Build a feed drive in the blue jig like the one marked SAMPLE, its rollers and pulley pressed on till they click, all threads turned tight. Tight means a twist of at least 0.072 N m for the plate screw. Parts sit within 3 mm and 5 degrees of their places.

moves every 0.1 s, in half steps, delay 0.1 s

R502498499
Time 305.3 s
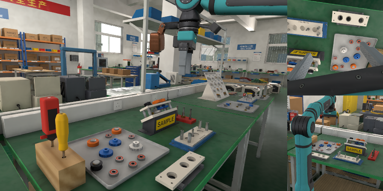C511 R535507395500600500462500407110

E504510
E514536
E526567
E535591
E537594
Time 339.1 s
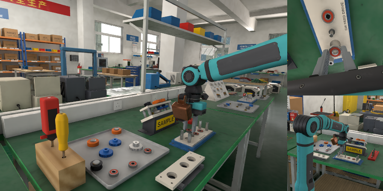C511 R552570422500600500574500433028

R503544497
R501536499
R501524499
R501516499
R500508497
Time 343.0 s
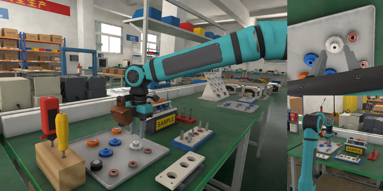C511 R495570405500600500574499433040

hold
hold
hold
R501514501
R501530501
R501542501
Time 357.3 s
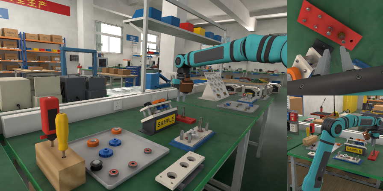C511 R556555503500600499599500512024

R495502524502490500500
hold
hold
R501496496500500500500
hold
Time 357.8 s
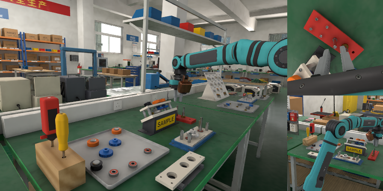C511 R555556506500600500599500517024

hold
R501516496
R501536496
R501552496
R501552496
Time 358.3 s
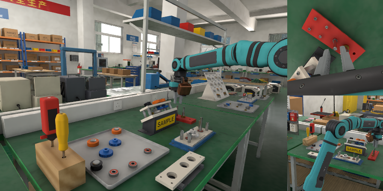C511 R555563506500600500599500517024

R501538496
R501520496
R500506498
hold
hold
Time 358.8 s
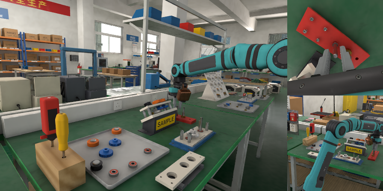C511 R555568506500600500599500517024

R502496498500500500476
hold
hold
hold
R500490498
R500476498
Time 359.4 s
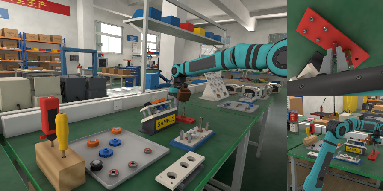C511 R555567506500600500599500517009

R501454496
R501432492
R503412482
R505396468
R507398450
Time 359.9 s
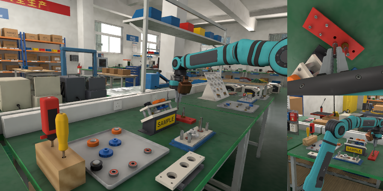C511 R555552503500600500599500517009

R509414435
R511438415500502500500
R513462399500508500500
R514480393500518502500
R513494399500530502500
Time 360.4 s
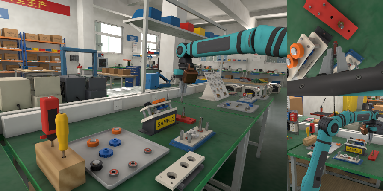C511 R558539481500600500600500510009

R513506411500538500500
R512516417498542500500
R512520418498542500500
R510522419500542500500
R511522418500542500500
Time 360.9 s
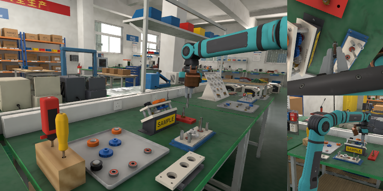C511 R561544462500600500597500476009

R511522418500542500500
R513520420500542500500
R511520419500540500500
R511520421498540501500
R511520422499540503500
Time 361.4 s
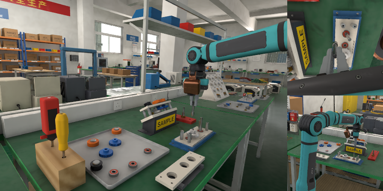C511 R563549446500600500586500448009

R508518432500534500500
R508512448500526500500
R504506469500516500500
hold
hold
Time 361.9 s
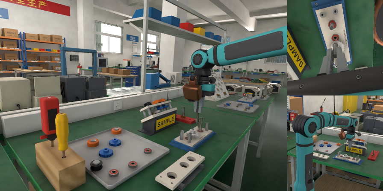C511 R564552436500600500574500433009

hold
R502518496
R502538496
R502556496
R500556497
R500542497
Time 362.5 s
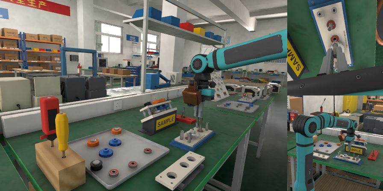C511 R564561435500600500574500433009

R500526497
R501514499
R501512499
hold
hold
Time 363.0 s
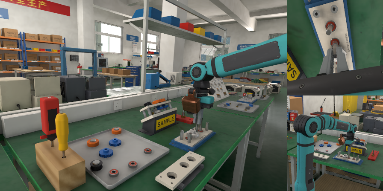C511 R564566435500600500574500433009

hold
R500498497500500500510
hold
hold
hold
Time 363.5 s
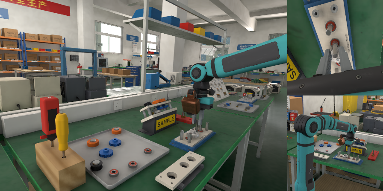C511 R564566435500600500574500433019

R501494499
R501474499
R503452500500500500505
R502432509500498500500
R502428523500496500500
R500442557500490500500
